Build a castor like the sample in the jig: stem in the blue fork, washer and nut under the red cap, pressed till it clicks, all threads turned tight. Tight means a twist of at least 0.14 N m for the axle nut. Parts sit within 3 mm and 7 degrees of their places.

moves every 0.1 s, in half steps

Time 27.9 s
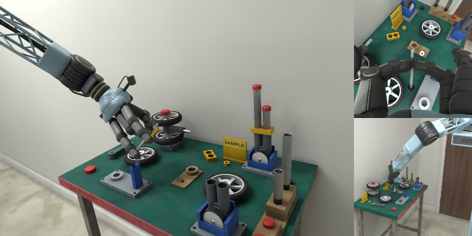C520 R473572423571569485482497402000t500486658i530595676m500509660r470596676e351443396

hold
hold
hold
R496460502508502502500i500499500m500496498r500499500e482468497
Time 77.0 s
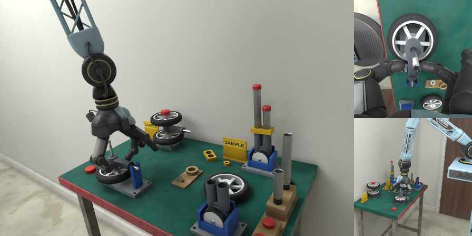C520 R450589409502600503561496579032t500471658i530614666m500526660r470614665e424409387

Ri500510492r500509492
Rr500506496
Ri500504497
hold
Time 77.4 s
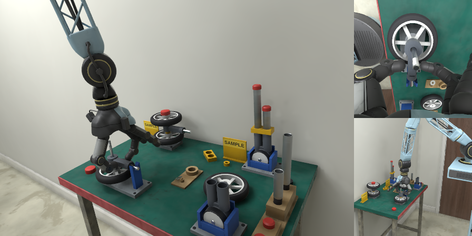C520 R450589409502600503561496579030t500472658i530624657m500526660r470624657e424409387

hold
R502480500
R506462500500498500500t500502500m500498500
R520452505500492498500t500501500m500499500
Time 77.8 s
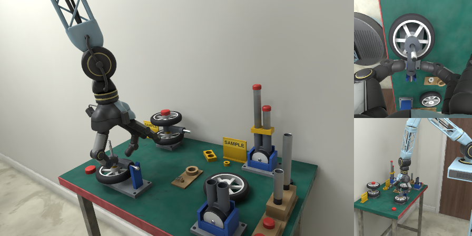C520 R451584409502600503560496580029t500472658i530625657m500525660r470624657e421406386

R542454509498484498500t500503499i500499501m500495498r500498502
R572460515498474496500t500501500i500500499m500499500r500501500
R593468517498464496500
R605476520500456494500t500504499i500498501m500494498r500498502e548500492
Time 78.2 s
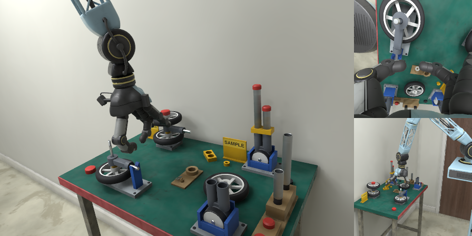C520 R467576412504600503542496591026t500474658i530621660m500523660r470625657e423402382

R609482522500452494500t500501500i500503498m500499500r500499500
R609488520500450492500m500499500
R611492520502448492500t500504498i500503497m500494498r500499500
R611498520502448492500t500501500i500504496m500501501r500504496
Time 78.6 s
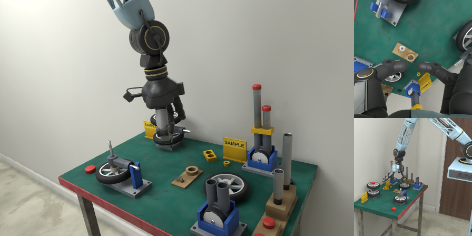C520 R490574417507600506505494600019t500476657i530621660m500518658r470618662e437404380

R611502522502448494500t500502500i500502498m500498500r500505496
R607508522504450494500t500499501i500505496m500504502r500505496
R609512520504452494500r500505496
R607520518504458494500r500504496e593536477
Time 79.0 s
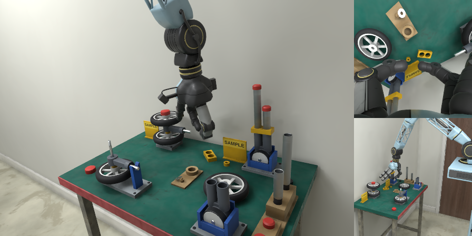C520 R510575420508599510473493596021t500476658i530623659m500520660r470622659e457409375

R599528517504464496500e589544479
R576534515504472496500e575544485
R552540510504482498500r500504496e558542490
R524552505504490498500r500503497e542546501
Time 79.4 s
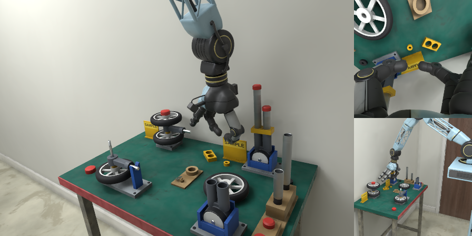C520 R527582423508599513453492588022t500476658i530625657m500521660r470621660e472418372

R508562502
R500558500
R498546500
R500526498r500503497
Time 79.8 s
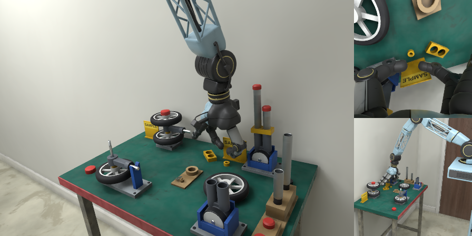C520 R528595424508599514451491587022t500476658i530625657m500521660r470620661e477427374

R500508500
hold
Rr500503497
R500502500
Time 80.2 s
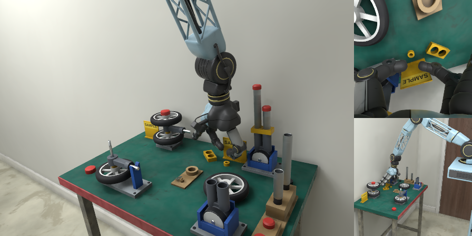C520 R528595424508599515451491587022t500476658i530625657m500521660r470619662e478428374

R502512500r500503497
R502524500r500503497
R502534500r500503497
R502536500
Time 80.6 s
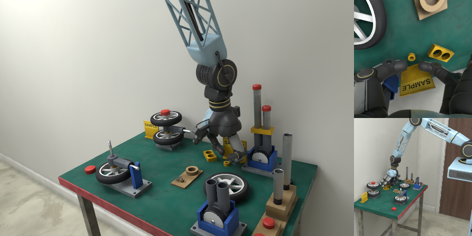C520 R529600424508599514451491587022t500476658i530625657m500521660r470616665e479431375

R500532498r500505496
R500524498r500506495
hold
R500502500r500505496
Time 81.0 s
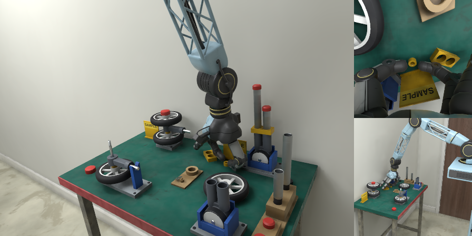C520 R529604424508599515451491587022t500476658i530625657m500521660r470619662e481435376

R500500500r500505496
Rt500504500m500497500r500506495
Rt500505500m500495500
hold
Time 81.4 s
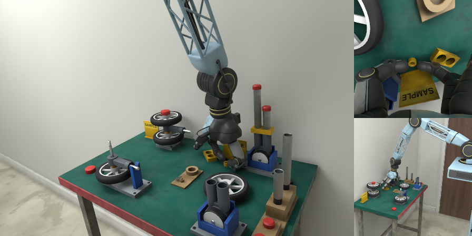C520 R529605424508599515451491587018t500478658i530625657m500519660r470624658e481436376

Rt500504500m500495500
Rt500503500m500495500
Rt500503500m500495500
Rt500499499m500498499
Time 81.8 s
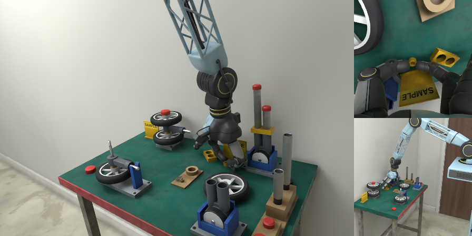C520 R529604424508599515451491587011t500481658i530625657m500515661r470625657e481435376

Rt500501498i500498502m500495497r500498502
Rt500503497i500493506m500492495r500494505
Rt500505497r500492507
Rt500506498i500492507m500491496r500492507
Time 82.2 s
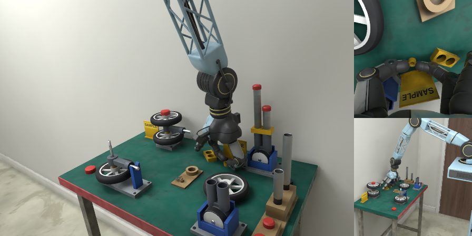C520 R529604424508599515451491587011t500480658i530620661m500515660r470620661e481436376

Ri500492506r500492506
Ri500492506r500492506
Ri500492506r500492505
Ri500492505m500491495r500492505
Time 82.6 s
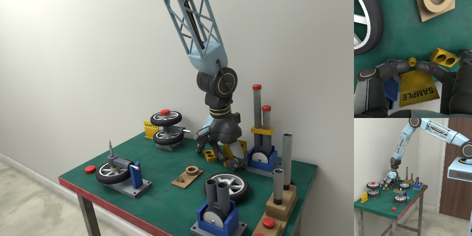C520 R529604424508599515451491587011t500481658i530611668m500515660r470611668e481435376

hold
Ri500498501r500493504
R500490500i500496502r500494503
R500470500i500495502r500495503
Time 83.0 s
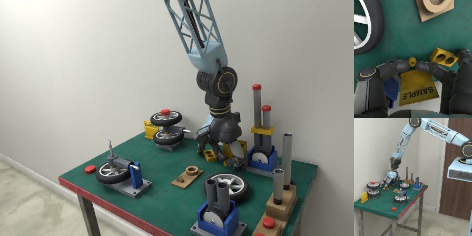C520 R529603424508599514451491587011t500481658i530605672m500515660r470602673e481435376

R500442500r500495502
R498418500i500495502r500496502
R488410498i500494503
R472414497r500497501e454428488
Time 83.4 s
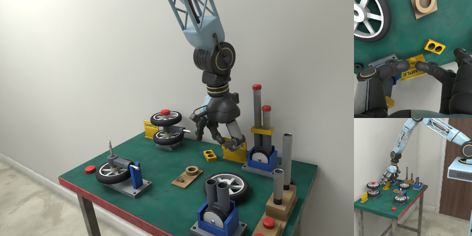C520 R528589423508599515451491587011t500481658i530599674m500515660r470598675e476423372

R448424494
R424432493
R408442491
R398454490
